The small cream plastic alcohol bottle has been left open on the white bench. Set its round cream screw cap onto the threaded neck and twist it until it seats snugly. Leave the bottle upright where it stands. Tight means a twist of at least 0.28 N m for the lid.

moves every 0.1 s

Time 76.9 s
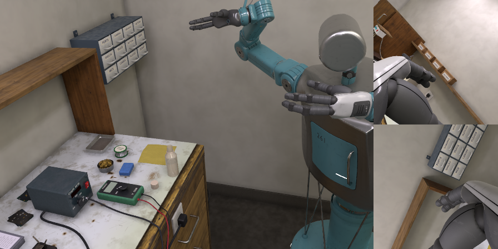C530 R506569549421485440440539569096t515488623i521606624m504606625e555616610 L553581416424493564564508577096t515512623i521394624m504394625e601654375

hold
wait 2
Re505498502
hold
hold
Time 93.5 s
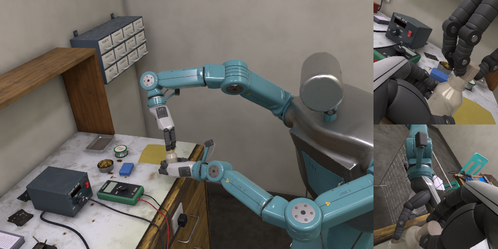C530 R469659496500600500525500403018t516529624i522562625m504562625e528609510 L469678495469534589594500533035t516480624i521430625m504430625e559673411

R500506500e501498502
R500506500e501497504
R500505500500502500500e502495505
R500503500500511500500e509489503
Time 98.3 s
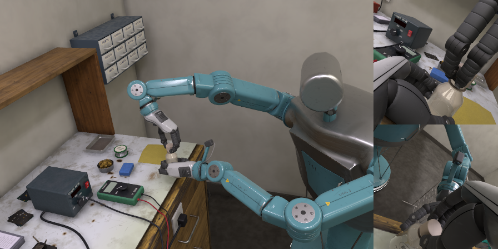C530 R469662496500600500575500434019t516529624i521564625m504562625e516620518 L469678495469534589594500533035t515480624i521431625m504430625e559673411

R499501499500511499500t502521493i500487496
R499500499500523499500m500491497
R498500499500536500500t502524491i499484494m501490496
R498500500500544501500t502525491e531461498
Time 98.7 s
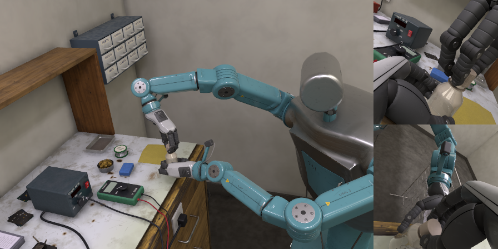C530 R469662495501600500551500414018t515530624i522564625m504561625e522613516 L469678495469534589594500533035t516480624i521431625m504430625e559673411

R499500500500547501500e535459503
R500501500500547500500t503527490i499482494e537465500
R500501499500548500500t503529488i499482493m500490495e538473491
R499501499501548500500e538486472
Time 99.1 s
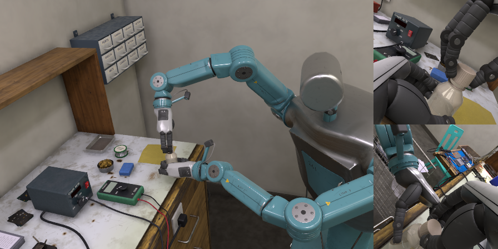C530 R469662495500600500483500401018t515530624i521564625m504561625e537598515 L469678495469534589594499533035t516480624i521431625m504430625e559673411

R499501500501548500500e537500456
R499501500500545500500t503528489i500482493
R499501500500528501500
R499500500500510501500
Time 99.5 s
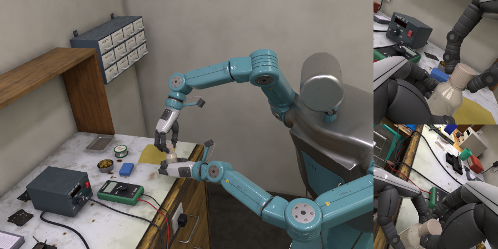C530 R469662496500600500431500428017t515530624i521564625m503560625e550599499 L469678495469534589594499533035t516480624i521431625m504430625e559673411

R498500500500501500500
hold
R499501500
Rt502522492i499486495m501493497
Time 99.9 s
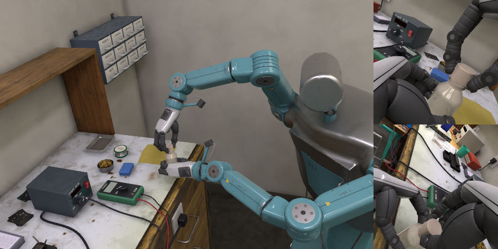C530 R468662496500600500430500429017t515530624i522563625m503560625e550599499 L468678495469534589594499534035t516480624i521431625m504430625e559673411

R499500500t501508498i500495499m500498499
R499499499t500499500i500501500m500501500
Rt500499500m500501500 Lt500469490
R500500500t500499500i500502500m500502500
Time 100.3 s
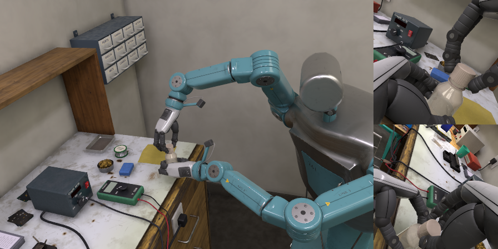C530 R468662495500600500430500429021t516527624i522565625m503561625e550599499 L469678495469534589594499534035t516480624i521431625m504430625e559673411

Rt500499500i500502500m500503500
R500500500500496500500t500496500i500506500m500508500
R500500499500478500500t499493500i500508500m500510500
R500500499500458499500t499493500i499505500m501508500e468493540
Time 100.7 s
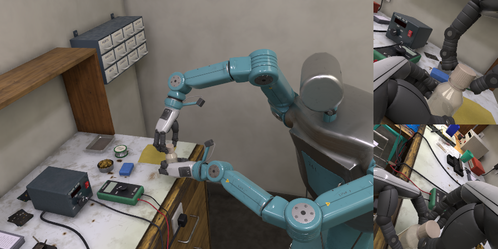C530 R469661495500600500440500420031t515523624i522570625m503569625e547598501 L469678495469534589594500533035t515480624i521431625m504430625e559673411

R500500501500448499500t500497500e459497550
R500499501499446500500
R500500500499446500500t500501500
R499501501500448500500e460539500
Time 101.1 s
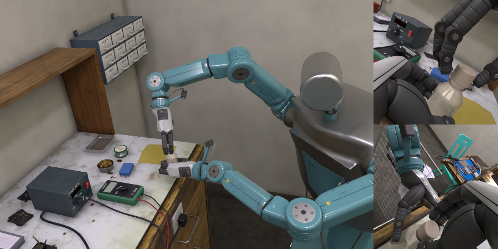C530 R469661495500600500514500401038t515520624i521572625m504573625e530602517 L469678495469534589594500533035t515480624i521431625m504430625e559673411

R499501501500451500500e464545493
R501501499500453500500
R501501500500466499500
R500500500500485499500
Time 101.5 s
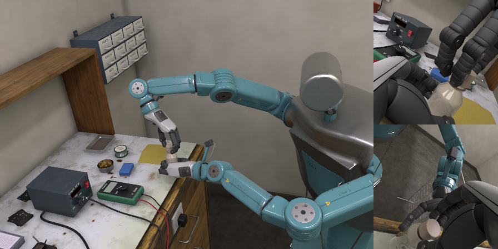C530 R469661496500600501571500429037t515521624i521572625m504573625e517619517 L469678495469534589594500533035t515480624i521431625m504430625e559673411

R500500499500497500500
hold
hold
hold
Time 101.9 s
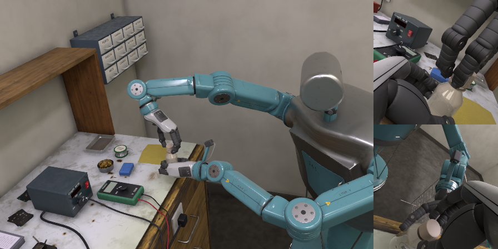C530 R469661496500600501573500431037t515521624i521572625m504573625e516620517 L469678495469534589594500533035t515480624i521431625m504430625e559673411

R500501500t500505500i500496500m500496500
R501501500
Rt500505500i500496500m500496500
Rt500504500i500496500m500496500
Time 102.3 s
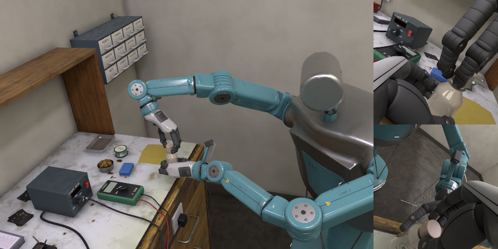C530 R469661496500600501572500431029t515525624i521569625m504569625e517620517 L469678495469534589594500533035t515480624i521431625m504430625e559673411

Rt500504500i500496500m500496500
Rt500504500i500496500m500496500
Rt500499500i500496500m500496500
Ri500501500m500496500
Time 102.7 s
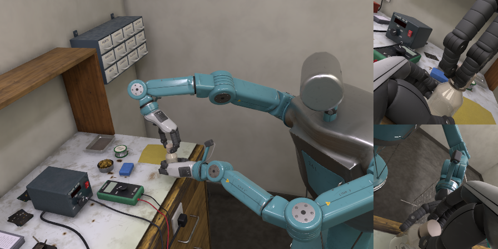C530 R469661496500600501572500431023t515527625i521565625m504565625e517620517 L469678495469534589594500533035t515480624i521431625m504430625e559673411

Rm500496500
Rm500495500
Rt500505499i500497499m500499499
Rt501513497i500491498m500497498
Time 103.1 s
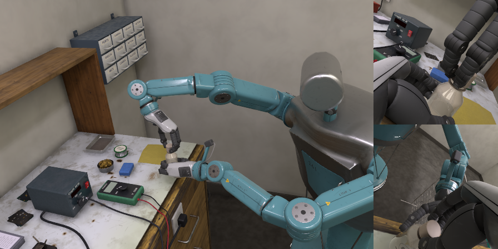C530 R469661496500600500572500431023t515526624i521566625m504561625e517620517 L469678495469534589594500533035t515480624i521431625m504430625e559673411

R499501500t501515496i500490498
R499502500500501500500t501515496i500491498m500495498
R500502500500511500500t501517495i499489497m501494498
R500501500500523500500t502520494i499487496
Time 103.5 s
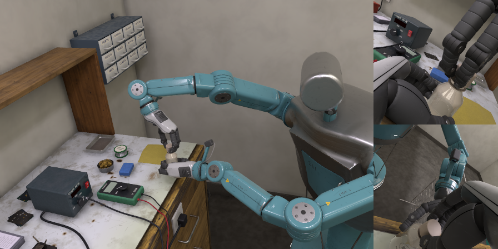C530 R469662496500600500568500427019t515529624i521563625m504561625e518618516 L469678495469534589594500533035t515480624i521431625m504430625e559673411

R499501500500536500500t503523492i499486495m501493497e523467499
R498501500500543500500t503520494i499488496m500493497e530461505
R500501500500546500500e534462504
R500501499500547500500e536468497
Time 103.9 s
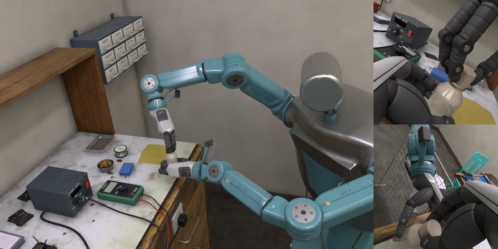C530 R469662496501600500525500403019t514529624i521563625m504561625e530603517 L469678495469534589594500533035t515480624i521431625m504430625e559673411

R499501499500547500500t503521493i499487495
R499502500501546500500t504524492i499485495m501492497
R499502500501546500500t504527490i499483494e536500458
R499501500501544501500t505529489i499483493m500491496
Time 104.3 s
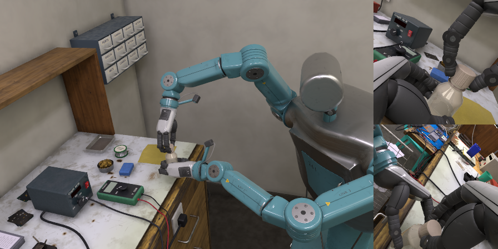C530 R469662496501600500450500414018t514529624i521563625m504561625e545597505 L469678495469534589594500533035t515480624i521431625m504430625e559673411

R498501500500528501500m500491496
hold
R499501501500501500500t504526490i499484494m501492497
Rt504529489i499483494 L500503500
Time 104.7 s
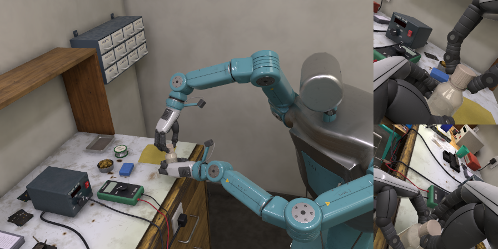C530 R469662496500600500430500429018t515529624i521563625m504561624e550599499 L469678495469534589594499533035t515480624i521431625m504430625e559673411

Rt503522492i499487495m500494497
R499501500t501507498i500495499m500497499
R499500499t500499500i500501500m500500499
Rt500499500m500501500
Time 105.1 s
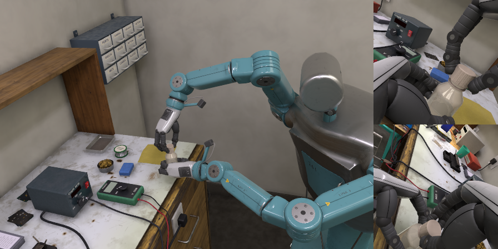C530 R469662496500600500430500429020t515527624i521563625m504561625e550599498 L469678495469534589594500533034t515480624i521431625m504430625e559673411

Rt500499500i500502500m500502500
Rt500499500i500502500m500503500
R500500500500497500500t500495500i500506500m500508500
R500500500500479500500t500493500i500507500m500509500
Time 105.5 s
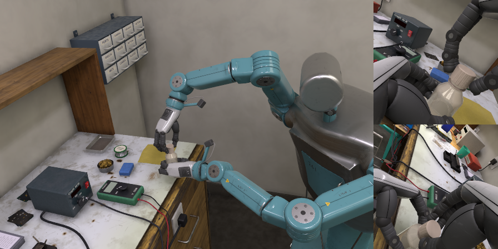C530 R469662496500600500431500428026t515525624i521567625m504565625e550599499 L469678495469534589594500533035t515480624i521431625m504430625e559673411

R500500500500460499500t500495500e470493538
R499500500500451499500e462495550
R499499500499450500500t501500500
R500500500499450500500
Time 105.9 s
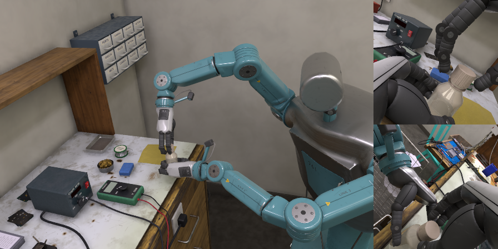C530 R469661495500600500489500401037t515520624i521572625m504572625e536599515 L469678495469534589594500534035t515480624i521431625m504430625e559673411

R500501501500450500500t500501500e462533504
R499500501500451500500e464542494
R500501500500454500500
R501501500500470499500
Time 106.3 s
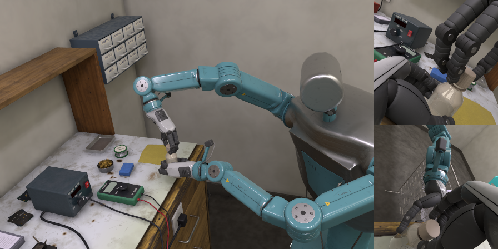C530 R469661496500600501557501418037t515521624i521572625m504572625e521614516 L469678495469534589594500533035t515480624i521431625m504430625e559673411

hold
hold
hold
hold
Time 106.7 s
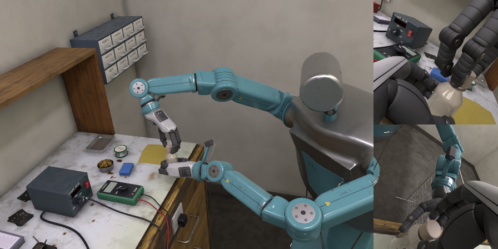C530 R469661496501600501565500424037t515521624i521572625m504572625e519617517 L469678495469534589594500533035t515480624i521431625m504430625e559673411

hold
hold
R499501499
hold
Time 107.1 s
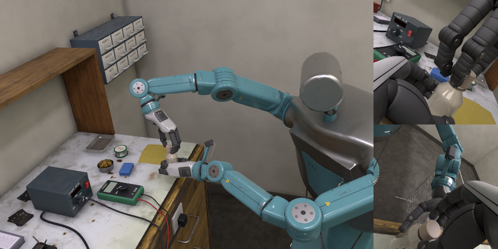C530 R469661496500600501565500424037t515521624i521572625m504572625e519617517 L469678495469534589594500533035t515480624i521431625m504430625e559673411

hold
R500500500
hold
Rt500505500i500496500m500496500
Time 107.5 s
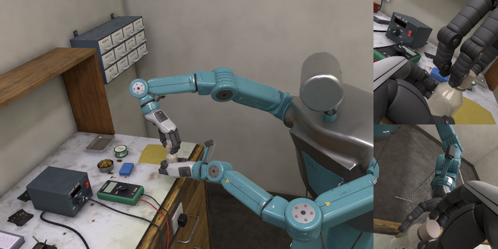C530 R469662496501600500565500424037t515521624i521572625m504572625e519617517 L469678495469534589594500533035t515480624i521431625m504430625e559673411

R500501500
hold
Rt500504500i500496500m500496500
hold
